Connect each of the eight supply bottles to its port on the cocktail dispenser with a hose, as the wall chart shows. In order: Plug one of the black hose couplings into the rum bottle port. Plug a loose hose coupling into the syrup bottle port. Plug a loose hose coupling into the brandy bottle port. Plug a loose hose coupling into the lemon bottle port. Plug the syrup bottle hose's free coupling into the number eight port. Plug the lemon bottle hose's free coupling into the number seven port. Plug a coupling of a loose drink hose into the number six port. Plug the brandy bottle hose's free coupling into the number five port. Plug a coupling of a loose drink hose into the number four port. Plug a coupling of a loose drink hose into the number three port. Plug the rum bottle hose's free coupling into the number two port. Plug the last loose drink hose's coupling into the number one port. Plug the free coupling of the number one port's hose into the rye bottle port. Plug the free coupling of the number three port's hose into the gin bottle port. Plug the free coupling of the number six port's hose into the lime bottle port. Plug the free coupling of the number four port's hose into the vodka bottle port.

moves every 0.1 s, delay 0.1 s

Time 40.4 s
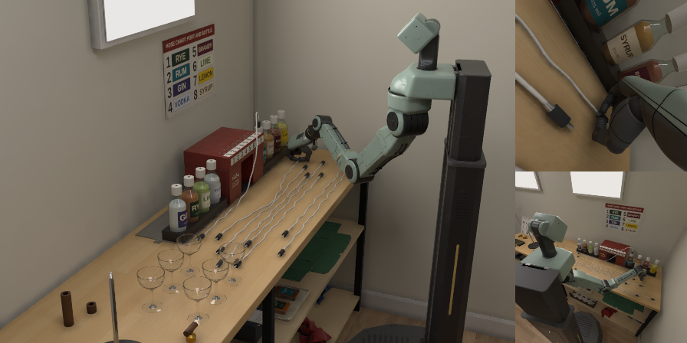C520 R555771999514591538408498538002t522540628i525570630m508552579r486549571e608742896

R500473497491505514500t501503499i500497498m500501498
R498473496490505515500t501503499i501496498m500501498r500502498
R497472496490505516500t501505498i501495497m500501499
R495473495490505515500t501506498i501494497
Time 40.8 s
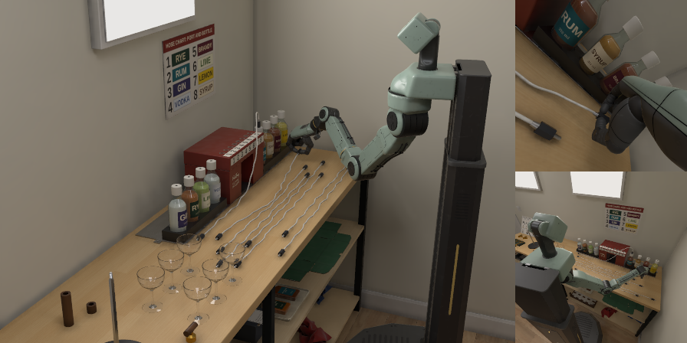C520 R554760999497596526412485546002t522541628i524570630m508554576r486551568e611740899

R494474494489505515500t501505498i501495497
R492475494489505515500t501503499i501496498
R491475495490505515500t500503499
R490476495490505515500i500497498
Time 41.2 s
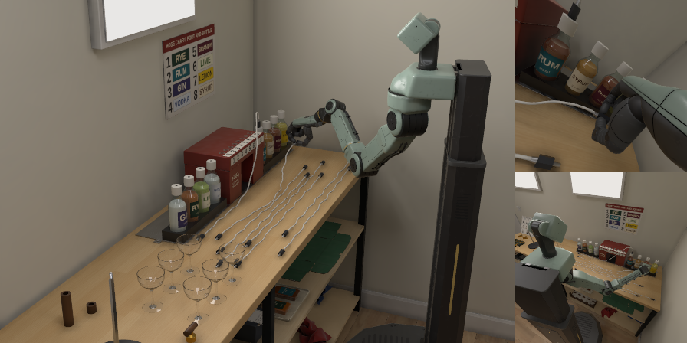C520 R551749997476596512421474556002t523541628i524570630m508554576r486552567e613737902

R490477496490505515500t500505499i501495498
R489478496490505514500
R489479496490505514500
R489480496490505515500
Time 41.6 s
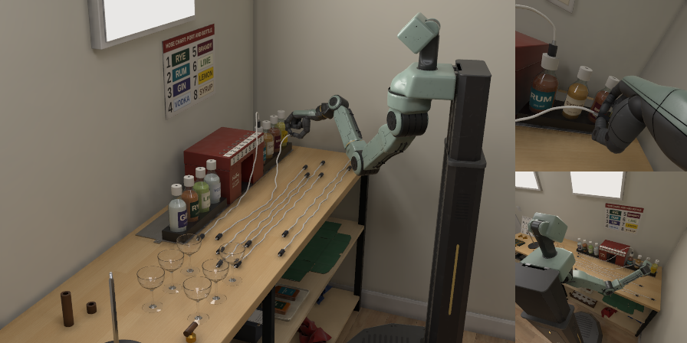C520 R545738994456590501433467566002t523541628i525570631m508554576r486552567e614736904

R489481497490505515500
R489482497490505515500
R489483497490505515500
R490484497490505515500
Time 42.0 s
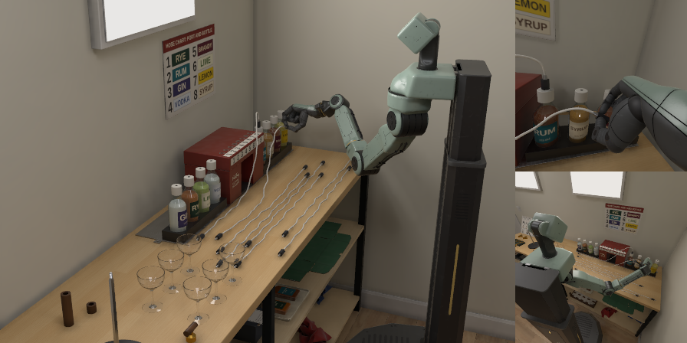C520 R539729993437577492446464576002t523541629i525570631m508554576r486552567e615737903

R490485497490505515500
R489486498489505515500
R489487498489505514500
R489488498490505514500
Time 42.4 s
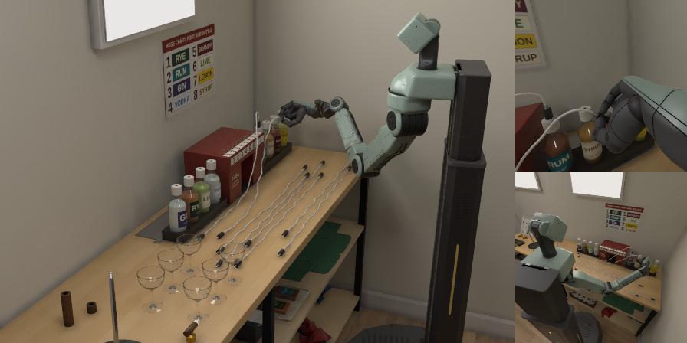C520 R533721991419557486462467586002t523541629i525570631m508554576r486552567e614739901

R489488498490505515500
R489488498490505515500
R489489499490506515500
R487491499489506515500
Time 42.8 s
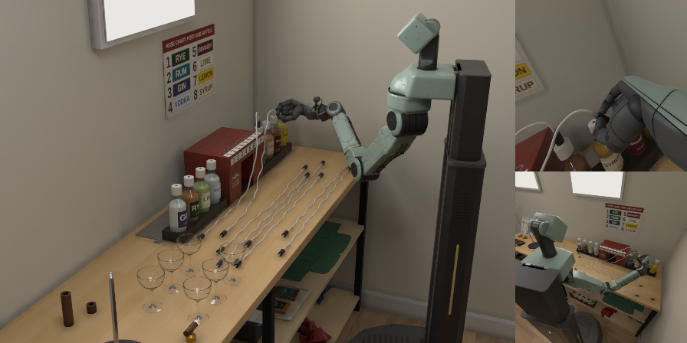C520 R529715991409539485474473593002t522541629i525570631m508554576r486552567e613741898

R486493499489505514500t501505498i501494497
R486494500490505514500
R486497501490505515500
R486501501490505515500
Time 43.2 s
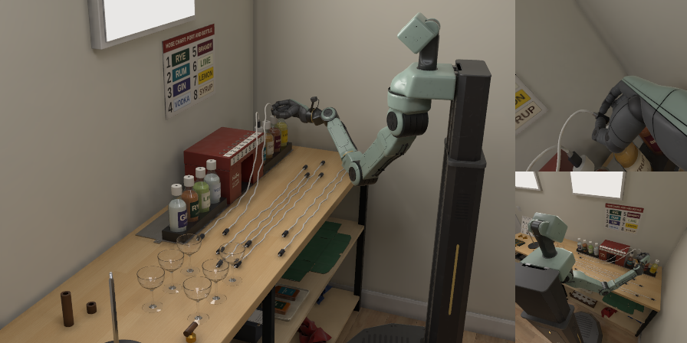C520 R522710991401513489487485598002t523541629i525570631m508554576r486552567e610745893

R486504501490505514500
R489507502491505512500t501506497i501493496
R492508502493504509500t500504498i500494497
R496505501496502505500
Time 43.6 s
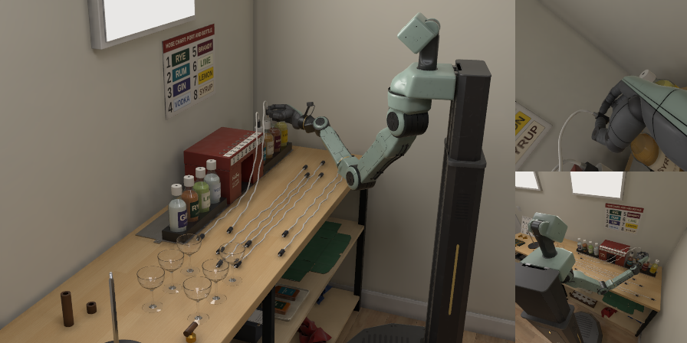C520 R517711992400494495495497600002t523541629i525570631m508554576r486552567e608747890

hold
hold
hold
R500504499498500501500
R501508499497500502500
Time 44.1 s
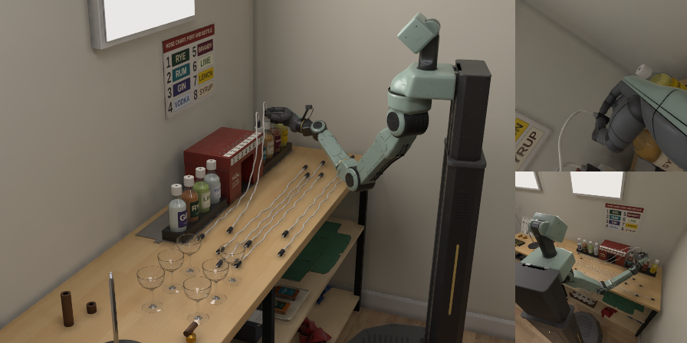C520 R516712992401489497497500600002t522541629i524569631m508554576r486552567e607747889

R501508500
R500505500
R500504500
R500505500
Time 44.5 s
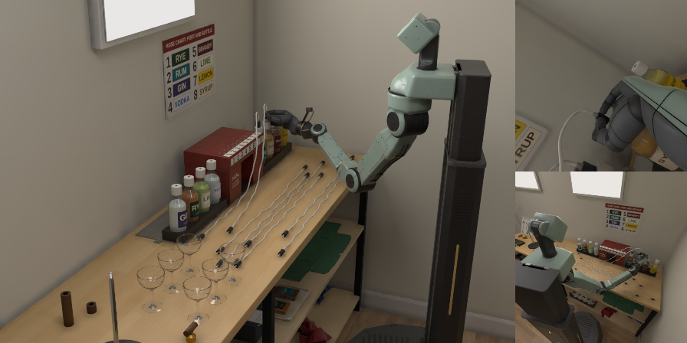C520 R516715992401487497497502600002t522541629i524569631m508554576r486552567e608748888

Rt501505498
Rt501507498i501493496
Rt501508497i502492495
Rt501509496i502491494
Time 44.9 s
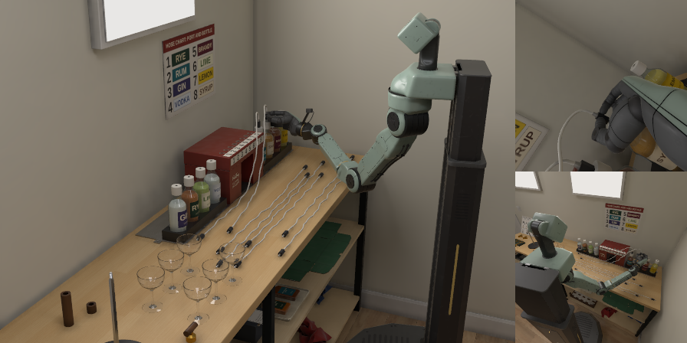C520 R516716992401487497497502600002t523541629i524569631m508554576r486552567e608748888

Rt501512494i502487492r500499501
R500505499t502520489i504481487m500499501
R500509499t503524487i505477484
R499512499
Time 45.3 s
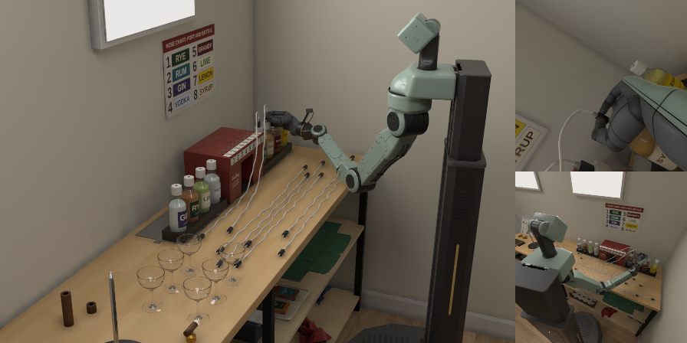C520 R516716992401487497497502600002t523541629i524569631m508554576r486551568e608748888

R499513500i505476484m500501500
R499516500499500500500t502524486i505476483m500501499r500501500
R499518499
R499517499t502524485i505476484
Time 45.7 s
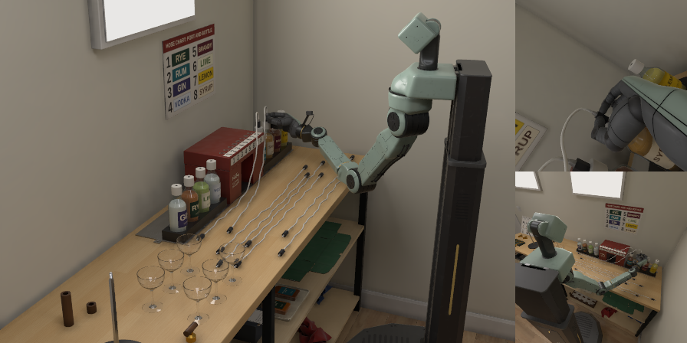C520 R516719992401486497497502600001t525542629i525570631m508554576r486552568e608749887

R499516500499500499500
hold
hold
hold
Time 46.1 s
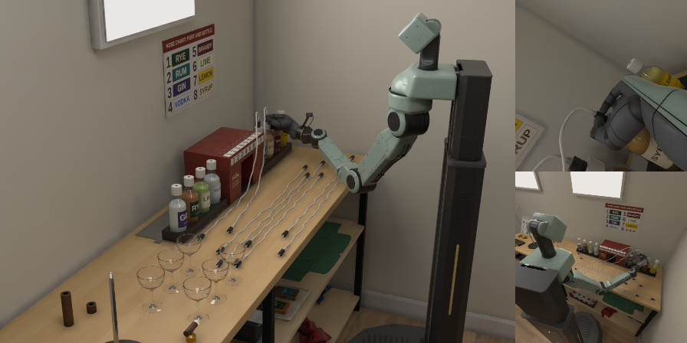C520 R516720992401486497497501600001t526542629i524569631m508554576r486552568e608749887

R499509500
R499504500
R500500500
R500498499t500519489i504482489
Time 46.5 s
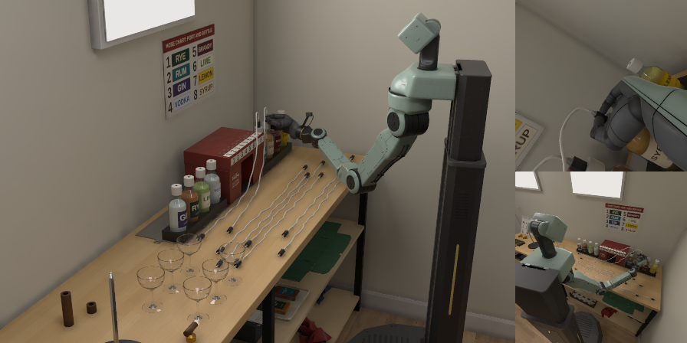C520 R516720992401487497497502600001t526542629i524569631m508554576r486552568e608749887

R500497499t500507497i501493497
Rt501500500i500499500
Rt501499500i500501500
Rt501499500
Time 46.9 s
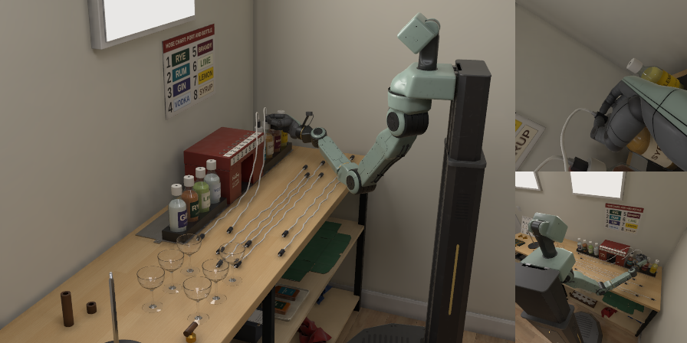C520 R516719992401487497497502600002t526541630i524570632m508554576r486552568e608749887

Rt501499499i500501499
R499500500t500496500i499503500
Rt499494499i499506499m500499504r500498503
Rt497496500m500498508r500499506
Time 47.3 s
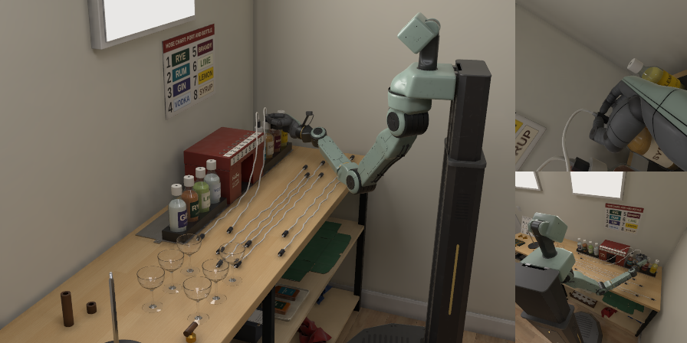C520 R516719992401487497497502600007t526538629i524574631m508554576r486552568e608749887

Rt497500500i500502500m500498509r500499506
Rm500499508r500499507
Ri500499500m500500506r500498505
Rt499501500r500498505
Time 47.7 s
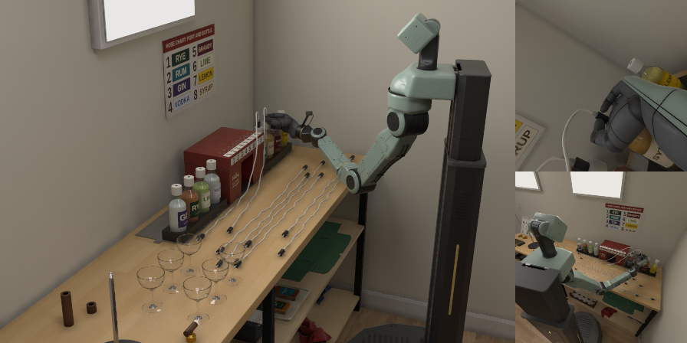C520 R516719992401487497497502600007t523537629i524576631m508552587r486549577e608749887

Rm500501503
hold
R502500500t500497500i500502500m499501502
R513497500501500499500i500503500m499500502
R523494501502499497500
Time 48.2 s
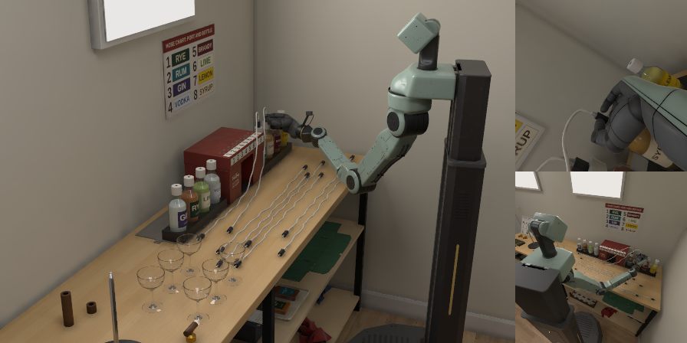C520 R516719992401487497497502600008t522537629i523576631m508553589r486548580e608749887

R524494501505497493500
R519495500508495488500m500500499
R515498499510495486500
R513501498510494486500
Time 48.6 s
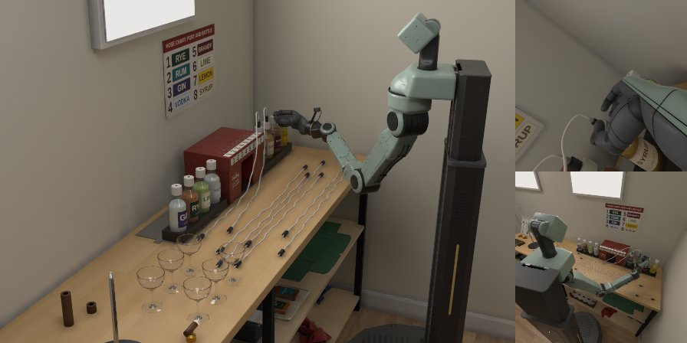C520 R525717992400498493493496600012t523535629i524578631m507552591r486548580e613749889

R512504498510494486500
R511506497510495485500
R510509496510495485500
R509510496510494486500
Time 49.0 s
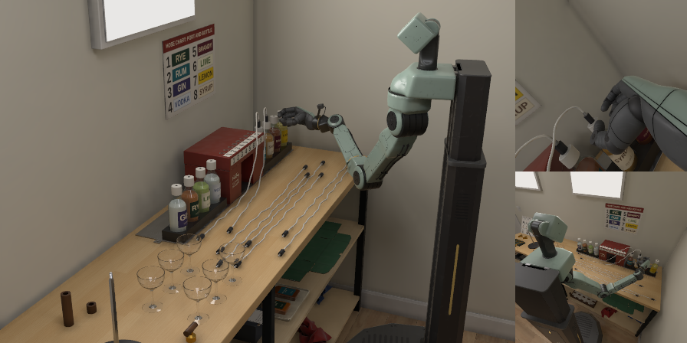C520 R531720991403521487483484597012t523535629i524578631m507552590r486548580e616747893

R509512496510494486500
R508512495510494485500
R508512495510495485500
R508512495510495486500
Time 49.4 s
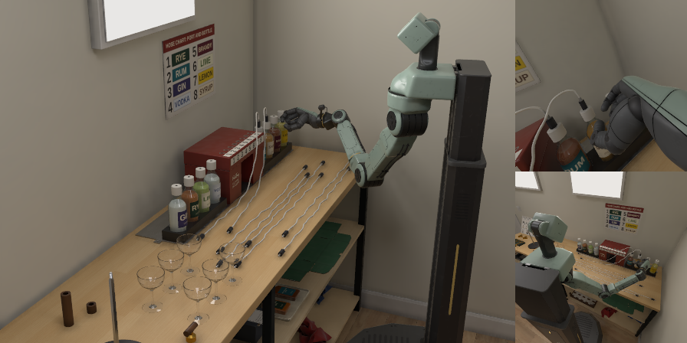C520 R535726989412544484470474592012t523535629i524578631m507552590r486548580e617745895

R508512495510494486500
R509512495510494485500
R509512495510495485500
R508511494510495486500
